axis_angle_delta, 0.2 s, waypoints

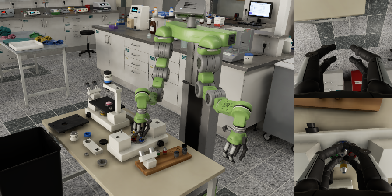R 468 65 108, 0 0 -100, 100 -2 0, 0, tips 19 -4 145, 18 5 146, -18 5 146, -18 -4 146. L 312 604 177, 0 0 -100, -99 10 0, 35, tips 18 25 147, 18 -25 147, -18 -25 147, -18 25 147. Base. Camera 1370 1241 976, -57 -72 -39, -79 62 2

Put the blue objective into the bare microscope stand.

right position: 0.0 0.2 0.0; rotation: 0.14 0.05 -0.99 2.8; thumb: 0.0 3.1 -2.2; index: 0.0 -4.4 -3.8; middle: 0.0 -4.4 -3.8; ring: 0.0 4.4 -3.8
left position: 0.0 0.1 0.0; rotation: -0.38 0.93 0.01 0.4; thumb: 0.0 0.0 0.0; index: 0.0 0.0 0.0; middle: 0.0 0.0 0.0; ring: 0.0 0.0 0.0
base: 0.0 0.0 0.0
